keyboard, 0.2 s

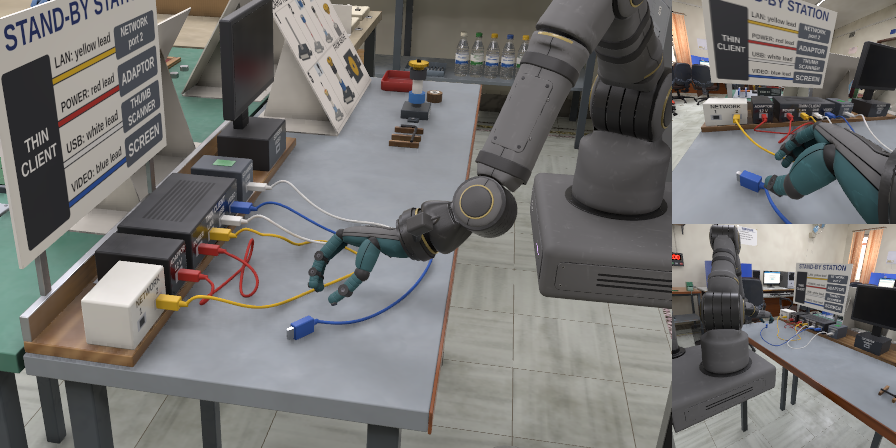R -3 501 875, -58 74 -35, -64 -14 75, 22, tips 13 22 105, 18 57 106, 4 56 105. Base. Camera 552, 1 43 90, 100 -2 0

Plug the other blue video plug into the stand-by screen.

> a7 f5 s7
